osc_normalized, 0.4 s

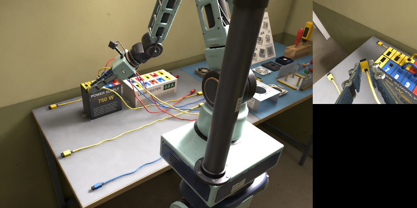R 497 190 189, 47 60 -65, 82 -57 7, 20. Base. Camera -370 523 717, 67 -49 -55, -56 -82 4

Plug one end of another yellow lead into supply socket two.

[0.047, -0.095, 0.214, -0.409, 0.101, 0.121, 1.00, 0.000, 0.000, 0.000]
